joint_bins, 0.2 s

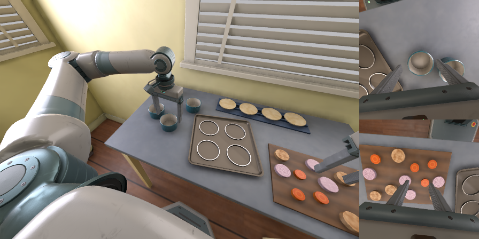R joints 127 62 -123 127 -76 81 -121, 460 -337 110, 0 0 -100, 0 100 0, 62. L joints 92 57 -83 128 96 -96 72, 468 270 86, 0 0 -100, 0 100 0, 108. Torso joints 638. Base. Camera 125 36 503, 61 31 -73, 45 -89 0

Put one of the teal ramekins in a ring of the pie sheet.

128 128 128 128 128 128 128 123 119 129 125 128 118 133 127 215 128 128 128 128
